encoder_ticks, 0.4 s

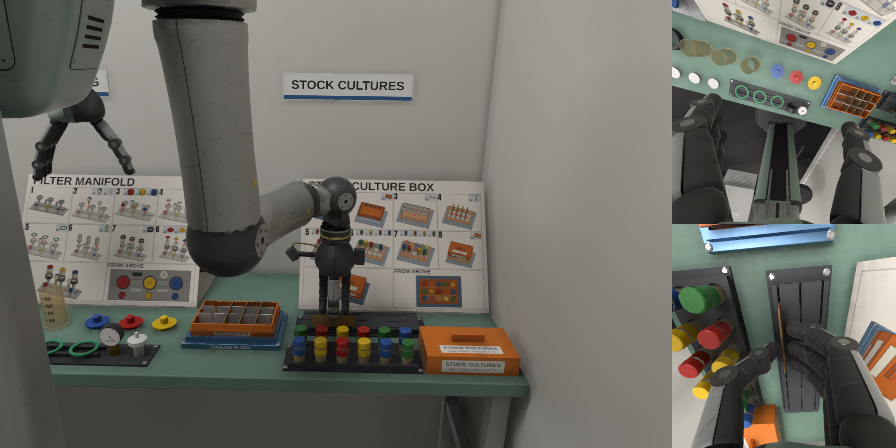R joints 0 0 25 90 47 -90 -59, 383 -440 54, 0 1 -100, 98 -21 0, 8, tips 0 -13 145, 23 12 147, 0 12 147, -23 12 147. L joints 100 12 -106 99 -75 7 -94, 485 13 334, 0 0 -100, 0 -100 0, 126, tips 0 76 145, 23 -74 147, 0 -74 147, -23 -74 147. Torso joints 931. Base. Camera -487 -269 529, 93 -18 -32, -19 -98 1
2052,2048,2331,3071,2579,1021,1373,8,0,-13,145,23,12,147,0,12,147,-23,12,147,3180,2188,842,3170,1196,2129,977,126,0,76,145,23,-74,147,0,-74,147,-23,-74,147,931,0,0,2048

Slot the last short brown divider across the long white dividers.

2058,2035,2347,3056,2569,1045,1366,8,0,-14,145,23,12,147,0,12,147,-23,13,147,3181,2188,842,3170,1196,2129,978,126,0,76,145,23,-74,147,0,-74,147,-23,-74,147,931,0,0,2048
